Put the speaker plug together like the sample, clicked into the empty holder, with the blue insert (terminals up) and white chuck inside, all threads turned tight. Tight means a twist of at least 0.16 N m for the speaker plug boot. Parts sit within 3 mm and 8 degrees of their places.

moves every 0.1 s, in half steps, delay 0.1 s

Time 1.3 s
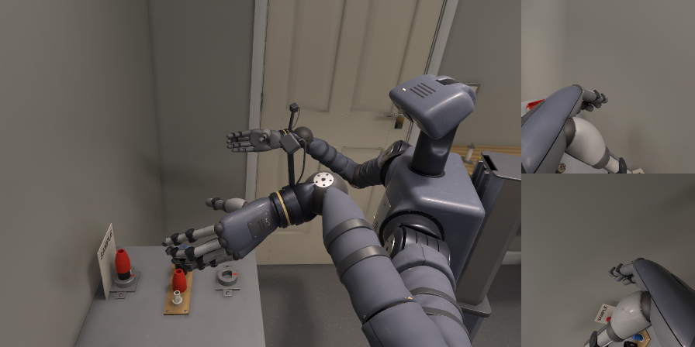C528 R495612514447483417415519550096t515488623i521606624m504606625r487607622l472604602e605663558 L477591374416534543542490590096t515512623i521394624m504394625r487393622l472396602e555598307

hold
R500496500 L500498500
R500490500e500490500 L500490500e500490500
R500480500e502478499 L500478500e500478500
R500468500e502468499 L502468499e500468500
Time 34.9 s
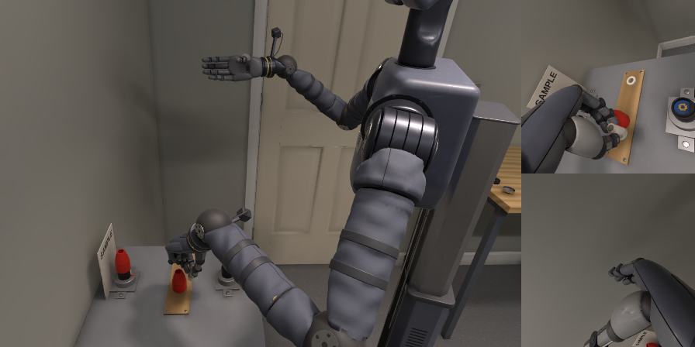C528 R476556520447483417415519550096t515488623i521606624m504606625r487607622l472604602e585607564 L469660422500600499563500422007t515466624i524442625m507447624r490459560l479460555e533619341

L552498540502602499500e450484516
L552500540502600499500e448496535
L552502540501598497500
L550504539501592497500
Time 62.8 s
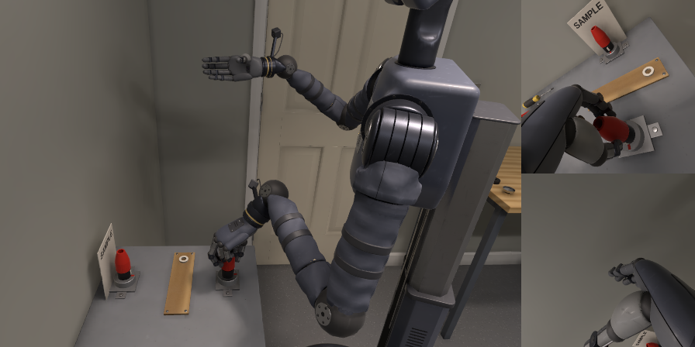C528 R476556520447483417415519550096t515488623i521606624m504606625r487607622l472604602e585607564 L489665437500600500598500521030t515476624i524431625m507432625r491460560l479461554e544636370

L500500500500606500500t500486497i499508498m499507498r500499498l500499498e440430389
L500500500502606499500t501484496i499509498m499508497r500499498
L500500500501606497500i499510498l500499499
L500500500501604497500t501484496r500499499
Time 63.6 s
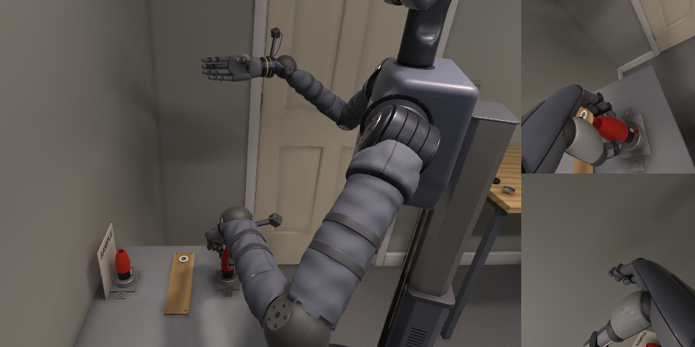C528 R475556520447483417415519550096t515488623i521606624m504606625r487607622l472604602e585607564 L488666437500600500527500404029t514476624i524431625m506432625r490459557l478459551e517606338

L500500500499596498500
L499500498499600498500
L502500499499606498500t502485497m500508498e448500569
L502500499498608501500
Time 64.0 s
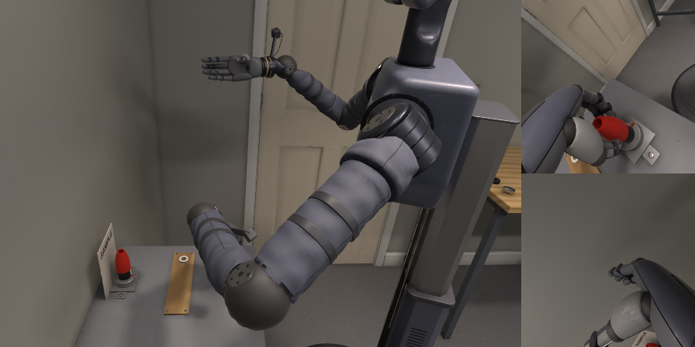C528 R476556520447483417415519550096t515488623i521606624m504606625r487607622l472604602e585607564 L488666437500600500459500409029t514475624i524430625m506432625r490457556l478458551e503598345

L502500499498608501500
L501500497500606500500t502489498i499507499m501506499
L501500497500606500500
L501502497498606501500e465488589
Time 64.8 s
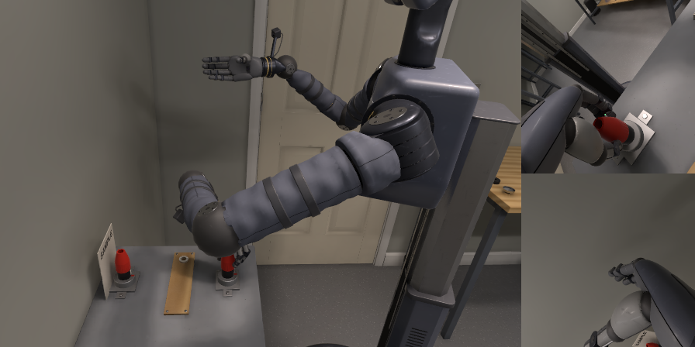C528 R476556520447483417415519550096t515488623i521606624m504606625r487607622l472604602e585607564 L489666437500600500405500532030t514477625i524431625m506432625r490457556l478458551e487596379

L499500498500578500500e475452548
L499500498500544500500t501487497
L499500498500514500500t502485497i499508498m500506498
Lt502483496m500507498
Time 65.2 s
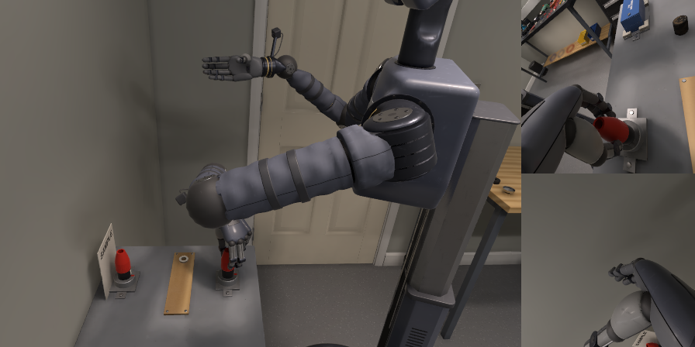C528 R476556520447483417415519550096t515488623i521606624m504606625r487607622l472604602e585607564 L489666437500600500443500582030t515477624i524431625m506432625r490457556l478458551e483589388

Lt502482496i499509498
Lt501488498i499506499m500504499
Lt501497500i500501500m500501500
Lt500501500i500499500m500499500
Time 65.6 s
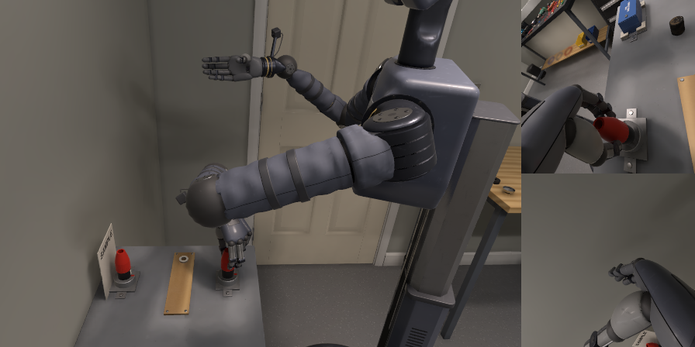C528 R476556520447483417415519550096t515488623i521606624m504606625r487607622l472604602e585607564 L489666437500600500444500583031t514477625i523431625m506432625r490457556l478458551e483589389

Lt500502500i500497500m500497500
Lt500503500i500496500m500496500
Lt501505500i500495500m500493500r500501501l500500501
L501500502i500495500m500494500r500502504l500501504
Lt501502500r500501503l500501503
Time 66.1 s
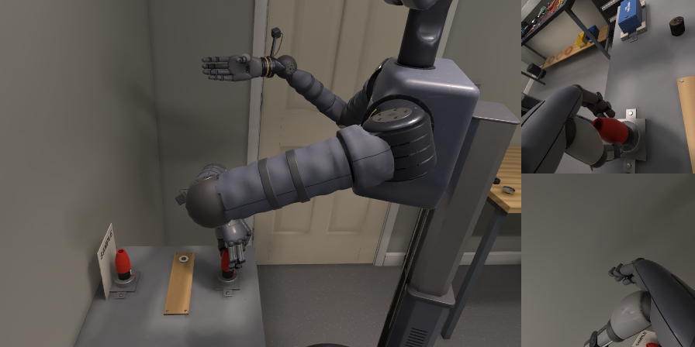C528 R476556520447483417415519550096t515488623i521606624m504606625r487607622l472604602e585607564 L488666437500600500444500583039t514481625i523427625m506428626r490457556l478458551e483589388

Lr500501506l501502505
Ll501500503
L500500500500488500500r500500504l500500503
L500500500500454500500r500500502l500500502
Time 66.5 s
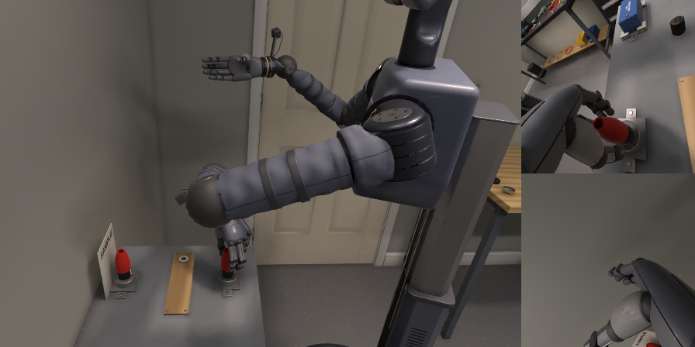C528 R476556520447483417415519550096t515488623i521606624m504606625r487607622l472604602e585607564 L489666437500600500443500582045t515483625i523424625m506424625r490459562l478460556e483589388

L499500498500420500500r500500502e506510460
L499500498500400500500l501500501
L499500498500390500500l501500501
L499502498502386499500r500501501e520512416
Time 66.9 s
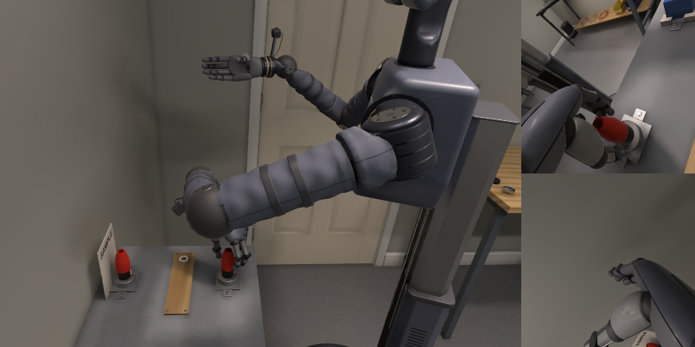C528 R476556520447483417415519550096t515488623i521606624m504606625r487607622l472604602e585607564 L488666437500600500411500545045t515483625i523424625m506424625r490459565l478460558e485592381

L499500498503386501500l500501501
L499498498501386502500
L499498498500386500500
L499500498502386499500e541494405
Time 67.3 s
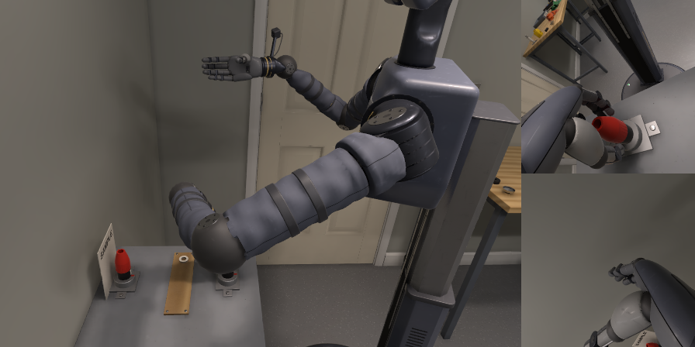C528 R476556520447483417415519550096t515488623i521606624m504606625r487607622l472604602e585607564 L488666437500600499404499474045t515483625i523424625m506424625r490460566l479461559e491594363

L500500500503390501500
L502500499503398501500
L504498501503408501500e543500443
L504498501503412501500e556528453
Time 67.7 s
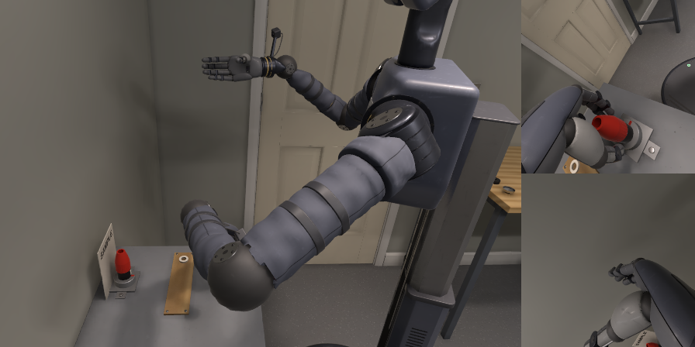C528 R476556520447483417415519550096t515488623i521606624m504606625r487607622l472604602e585607564 L488666437500600499462499408045t515483625i523424625m506424625r490460566l478461560e499592345

L503498501503414501500e577560463
L502500499500412500500e585576477
L502500499500408500500
L500500500499404503500
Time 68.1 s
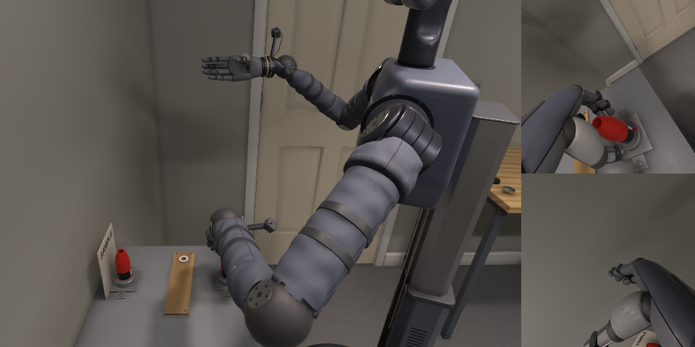C528 R476556520447483417415519550096t515488623i521606624m504606625r487607622l472604602e585607564 L489666437501600500524500403045t515483625i523424625m506424625r490460566l478461560e514602338

L501500502499400503500
L501500502499392503500
L501500502499386503500
L501500502498384501500
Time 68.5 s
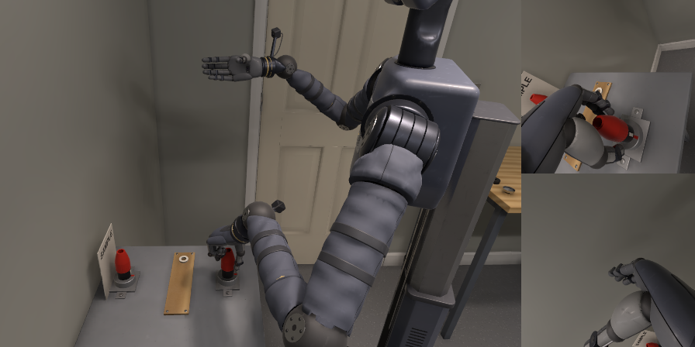C528 R476556520447483417415519550096t515488623i521606624m504606625r487607622l472604602e585607564 L489666437501600500583500444045t515483625i523424625m506424625r490460566l478461560e528619344

L503500501498384501500
L503500501498384501500e548560632
L503500501498390501500
L501498504498400501500
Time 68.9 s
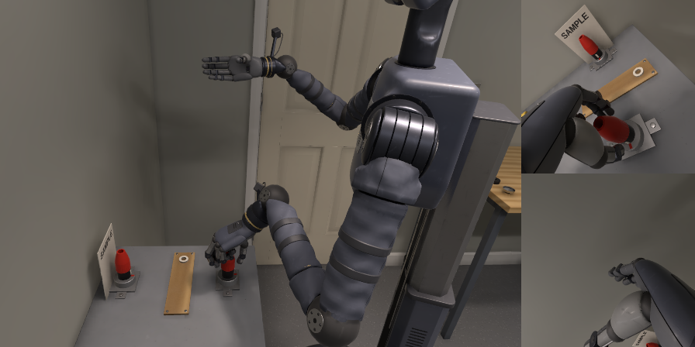C528 R476556520447483417415519550096t515488623i521606624m504606625r487607622l472604602e585607564 L488666436500600501597500525045t515483625i523424625m506424625r490460566l478461560e541635368

L503500503497428499500e534518600
L503500503497466499500
hold
hold
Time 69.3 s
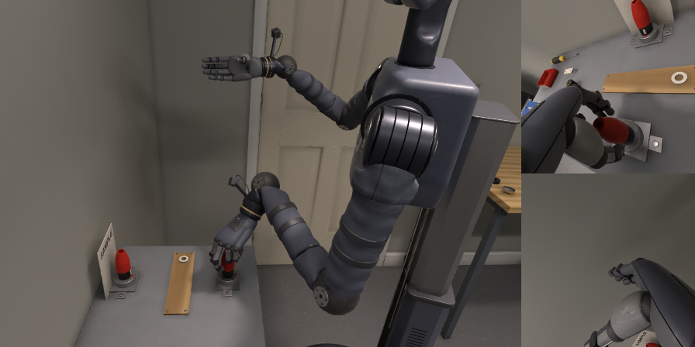C528 R476556520447483417415519550096t515488623i521606624m504606625r487607622l472604602e585607564 L488666437500600500572500570045t515483625i523424625m506424625r490460566l478461560e547639388

Lt500498500i500501500m500501500
Lt500494500i500505500m500505500
hold
Lt500495500i500505500m500505500
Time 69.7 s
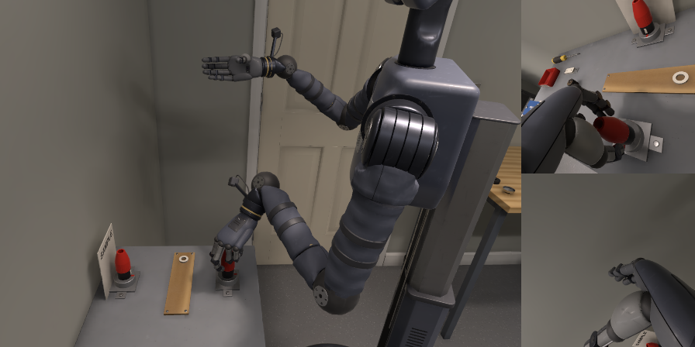C528 R476556520447483417415519550096t515488623i521606624m504606625r487607622l472604602e585607564 L489666437500600500571500570041t515481625i523425625m506425626r490460566l478461560e547639388

Lt500495500i500505500m500505500
Lt500500499i500505500m500505500
Li500501500m500505500
Lt500493499i500503499m500502499
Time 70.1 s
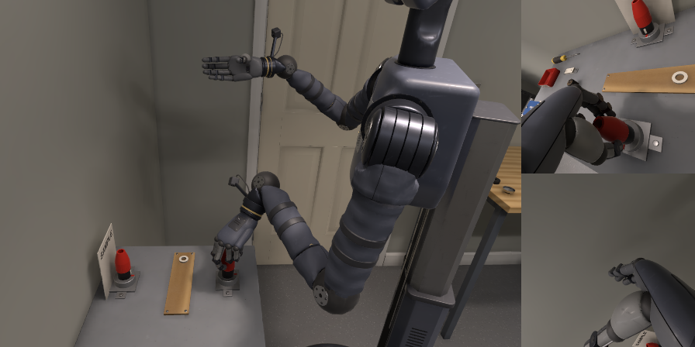C528 R476556520447483417415519550096t515488623i521606624m504606625r487607622l472604602e585607564 L489666437500600500571500570032t515478625i524430626m506431626r490460566l478461560e547639388

Lt501484497i499506498m500505498r500499498l501499498
Lt502478495i499509498m500507497r500500497
Lt501483496i499507498m500506497r500500497l501499497
L499500498500516500500i499508498m500507497r500500497
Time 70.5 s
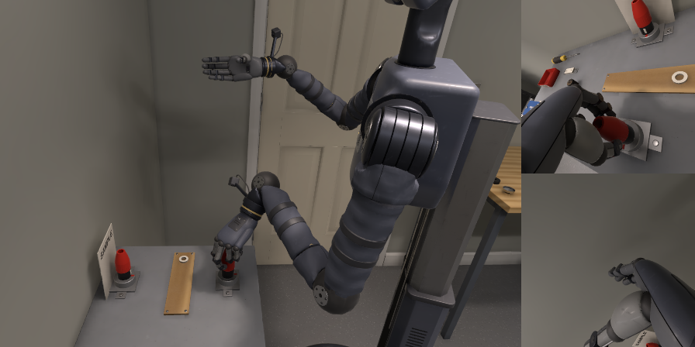C528 R476556520447483417415519550096t515488623i521606624m504606625r487607622l472604602e585607564 L489666437500600500571500570029t515476624i524431625m506432625r490460564l479460558e547639388

L499500498500540500500r500500497l500500498
L499498498500564500500r500500497l500500498
L499498498500580500500t501483496r500500497l500500498
L499500498502592499500t501481495i499509498m500508497r500499497l500499498
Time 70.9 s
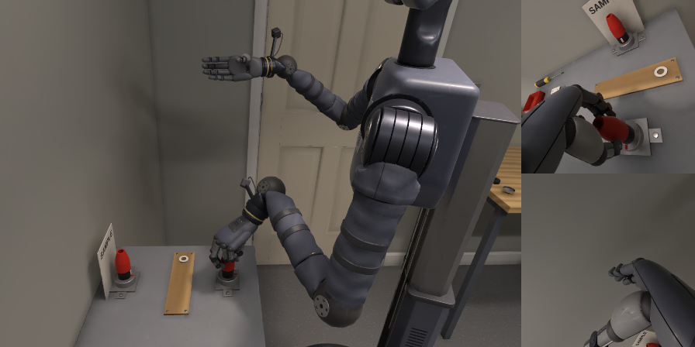C528 R476556520447483417415519550096t515488623i521606624m504606625r487607622l472604602e585607564 L489666437500600499591500542029t515476624i524431625m506432625r490460560l479460555e546639379

L499500498502600499500t502479495i499510498m500509497r500499497l500499498e458454379
L500500500500606500500t502478494i499511498l500499498
L500500500500608500500i498511497m500510497r500499498l500499498
L500500500502610499500t501479494i498512497
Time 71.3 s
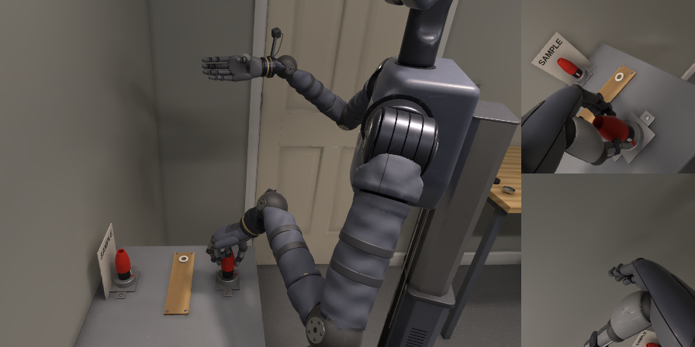C528 R476556520447483417415519550096t515488623i521606624m504606625r487607622l472604602e585607564 L489666437500600499595500470029t516475624i524430626m506432625r490459557l478459552e538630356

L500500500501610497500
L500500500501606497500r500498499
L502500499501600497500
L502500499502596499500
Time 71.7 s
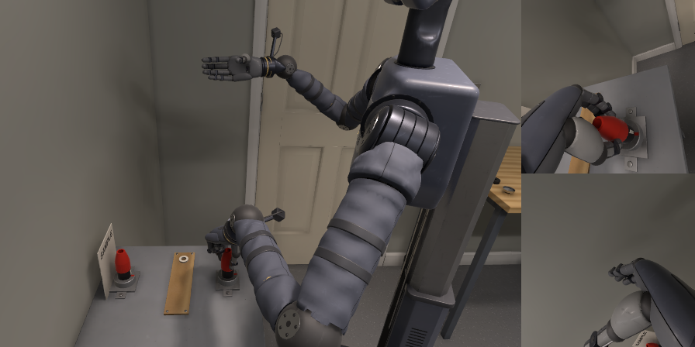C528 R475556520447483417415519550096t515488623i521606624m504606625r487607622l472604602e585607564 L488666437500600499546499411029t515475624i524430625m506432625r490457556l478458551e523612340

L502500499502594499500e419428509
L500500500499592498500e416434526
L500500500499592498500e430458543
L500500500499598498500
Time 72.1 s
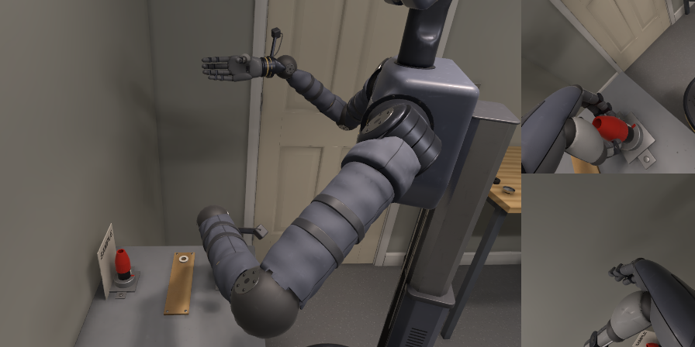C528 R476556520447483417415519550096t515488623i521606624m504606625r487607622l472604602e585607564 L488666437499600500480499402029t515475624i524430625m506431625r490457556l478458551e507598341

L502500499499604498500
L502500499500608500500
L502500499500608500500
L502500499500610500500e457494591
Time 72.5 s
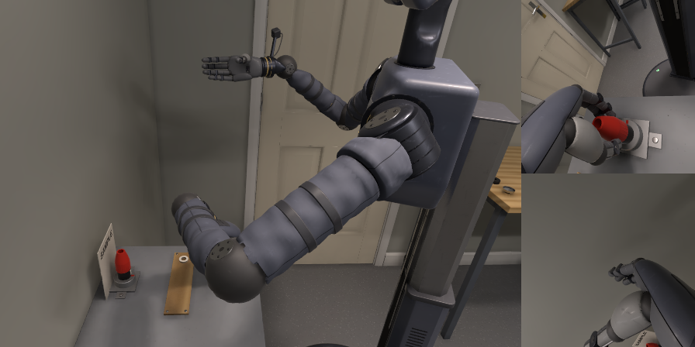C528 R475556520447483417415519550096t515488623i521606624m504606625r487607622l472604602e585607564 L488666437500600500418500443029t515475624i524431625m506431625r490457556l478458551e496597354

L502498499498610501500
L502498499498610501500e466482591
L501500497498604501500
L501500497498596501500e480482569
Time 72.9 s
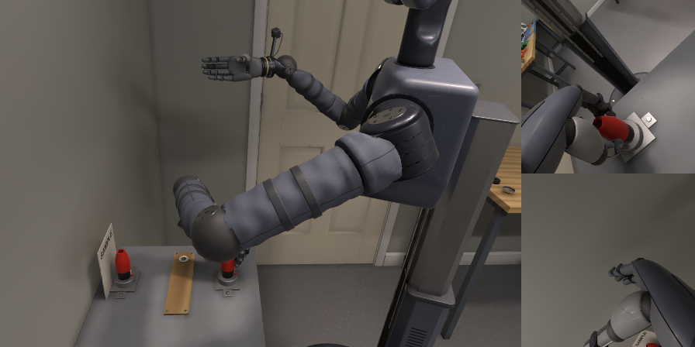C528 R475556520447483417415519550096t515488623i521606624m504606625r487607622l472604602e585607564 L488666438500600500402500519029t517475624i523431625m506432625r490457556l478458551e488595373

L501498496500586500500
L498500494500576500500t495478494m500508497
L498500494498562501500
L496500495498548501500t492478493i500512497m500506497e491480526
